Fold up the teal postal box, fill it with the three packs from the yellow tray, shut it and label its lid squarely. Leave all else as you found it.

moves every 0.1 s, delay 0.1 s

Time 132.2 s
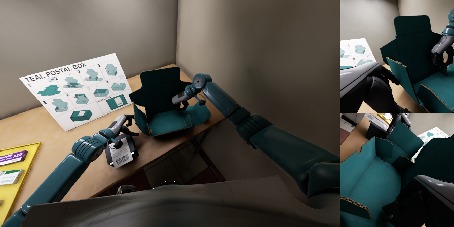C554 R513633352507600499400507507000t518536606i520549607m507545563e572587295 L459624319552578534515531406046t514498625i518418628m506456574e404603215 E494554

L519500489504487500500
L519500493504484501500
R501502500501500500500 L517501496504484502500e565510475
R501503499503500501500 L515502498505484502500e559503480
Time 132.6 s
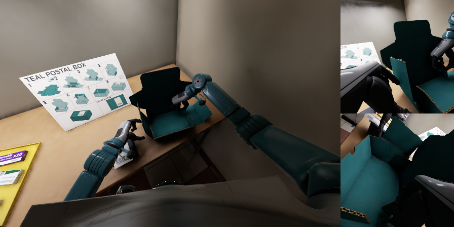C554 R513633352507600499400507507000t518536606i520549607m507545563e572587294 L466624316544576548532537413046t514498625i518417628m506456574e429609203 E494554

R500503498504500501500 L513503499505485502500e555499483
R501503498503500500500 L512502499505486502500e551495486
L508501500504492502500
L504501500
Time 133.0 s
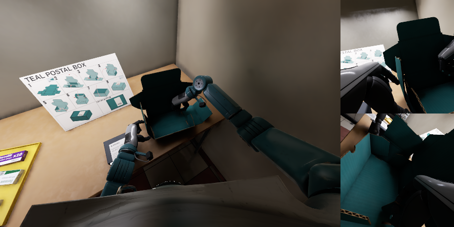C554 R513634351506600503400505507000t518536606i520549607m507545563e574589293 L470624316531573561548544424047t514498625i518417628m506456574e448608197 E494554

Lt500500499
Lt500498499
Lt499496499
Lt498496499
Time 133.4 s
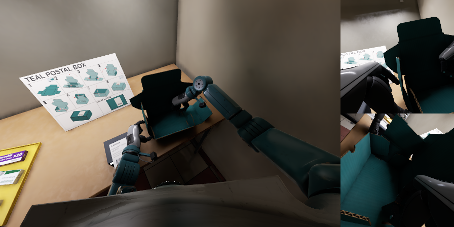C554 R513634351506600503400505507000t518536606i520549607m507545563e574589293 L471624316530572562548545425047t514498624i518417628m506456574e449608197 E494554

R500503500 Lt497498499
R500505500 Lt497501500
R500508500 Lt496504500
R500509501 Lt497504501
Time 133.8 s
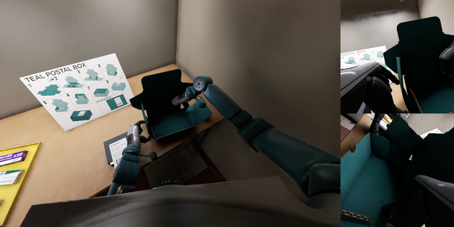C554 R513634351505600504400505507000t518536606i520549607m507545563e574589293 L471624316530572562548545425046t511497623i518417628m506456574e449608197 E494554

R501509501 Lt502501501
R500501501500500500500 Lt505499501
hold
Lt503499500
